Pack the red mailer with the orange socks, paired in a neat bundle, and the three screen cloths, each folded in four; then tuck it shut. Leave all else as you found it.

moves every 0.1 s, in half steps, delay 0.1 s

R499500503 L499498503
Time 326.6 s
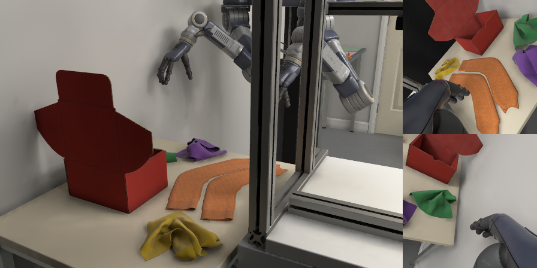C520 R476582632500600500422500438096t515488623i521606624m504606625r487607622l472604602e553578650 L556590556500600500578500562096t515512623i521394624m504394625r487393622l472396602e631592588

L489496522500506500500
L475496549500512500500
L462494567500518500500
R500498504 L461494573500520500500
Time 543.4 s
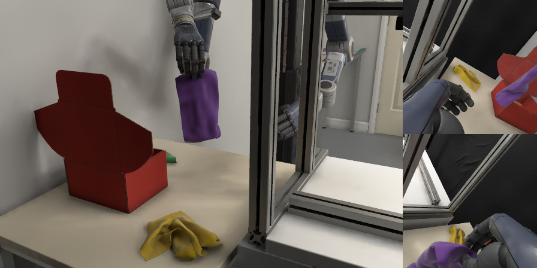C520 R497555524505598480518479404004t515540622i521558624m504559624r487555622l472557610e494564613 L544597537408538508509500600050t515486624i521421625m504421625r487420622l472419610e626557626

R503498501498528501500
R503500501500530500500
R503498501500530500500
R503498501500528500500
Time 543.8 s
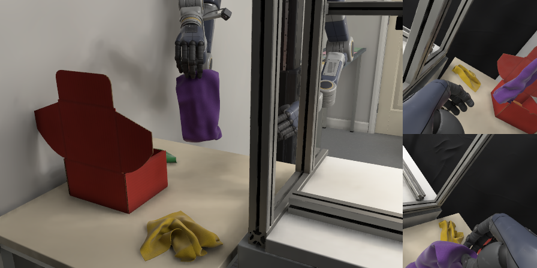C520 R497555524500598479497479402004t515540622i521558624m504559624r487555622l472557610e497565615 L544597537408538508509500600050t515486624i521421625m504421625r487420622l472419610e626557626

R503498501500528500500
R503500501500528500500
R503500501501530502500
R503498501501530502500
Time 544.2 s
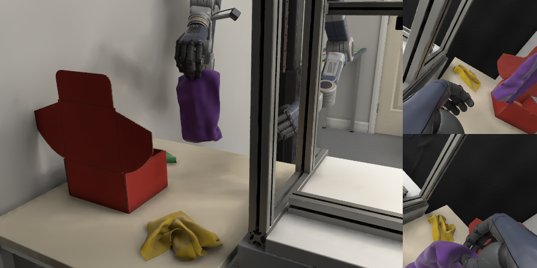C520 R497555524496598480476479405004t515540622i521558624m504559624r487555622l472557610e499565614 L544597537408538508509500600050t515486624i521421625m504421625r487420622l472419610e626557626

R503498501500528500500
R503498501500528500500
R503500501500528500500
R503500501498528501500
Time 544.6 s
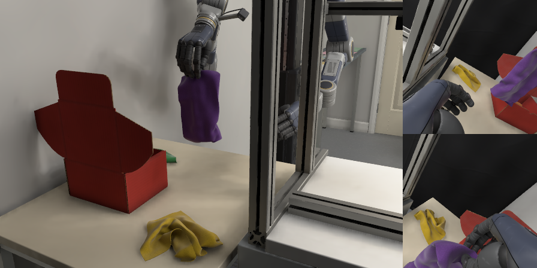C520 R497555523491598481456479413003t515540622i521558624m504559624r487555622l472557610e501565612 L544597537408538508509500600050t515486624i521421625m504421625r487420622l472419610e626557626

R500498500500530500500
R502498499500530500500
R503500501501528502500
R503498501501528502500
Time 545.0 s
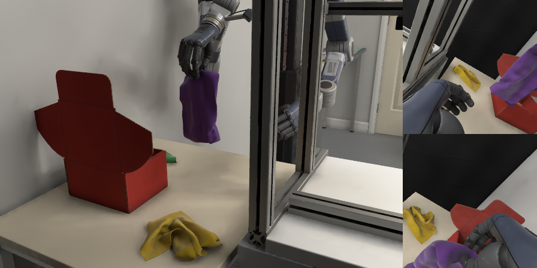C520 R498555523487598483437479425003t515540622i521558624m504559624r487555622l472557610e503563608 L544597537408538508509500600050t515486624i521421625m504421625r487420622l472419610e626557626

R501498502500530500500
R500498500500530500500
R500500500500526500500
R503498501500516500500
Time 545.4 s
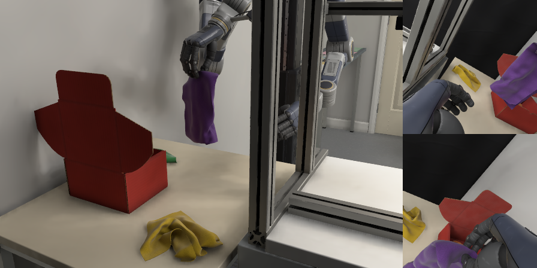C520 R498555523483598487422479440003t515540622i521558624m504559624r487555622l472557610e506560603 L544597537408538508509500600050t515486624i521421625m504421625r487420622l472419610e626557626

hold
hold
hold
hold
R499500503
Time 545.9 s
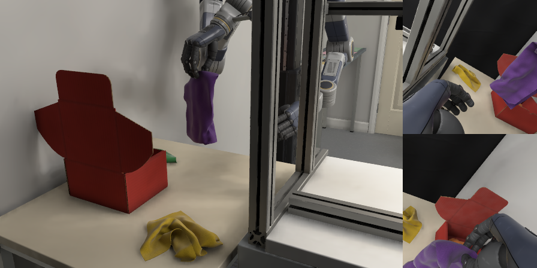C520 R498555523483598488420479444003t515540622i521558624m504559624r487555622l472557610e507559601 L544597537408538508509500600050t515486624i521421625m504421625r487420622l472419610e626557626

R497500504
hold
R499498503
hold
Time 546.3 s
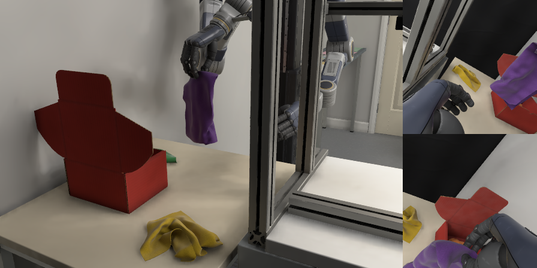C520 R498555523483598488420479444003t515540622i521558624m504559624r487555622l472557610e506559602 L544597537408538508509500600050t515486624i521421625m504421625r487420622l472419610e626557626

hold
hold
hold
hold
